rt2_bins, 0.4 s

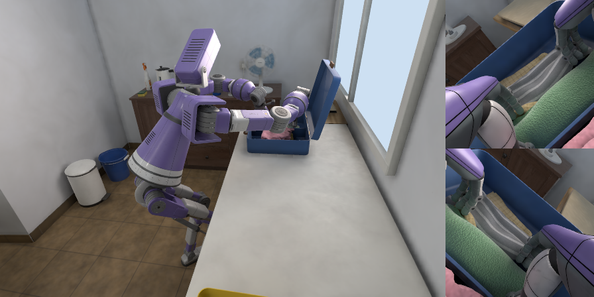R 654 -96 43, -14 -15 -98, 53 82 -21, 48, tips 14 15 124, 21 78 125, 4 78 125, -12 77 122. L 539 10 42, -14 -15 -98, -78 -60 21, 47, tips 15 -16 124, 21 -78 125, 4 -78 125, -13 -78 121. Base. Camera -339 -1068 690, 42 77 -49, 86 -51 -7

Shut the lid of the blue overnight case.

0 129 129 132 135 121 127 130 128 128 128 128 128 128 128 128 128 128 128 128 130 130 132 137 121 128 134 128 128 128 128 128 128 128 128 128 128 128 128 128 128 128
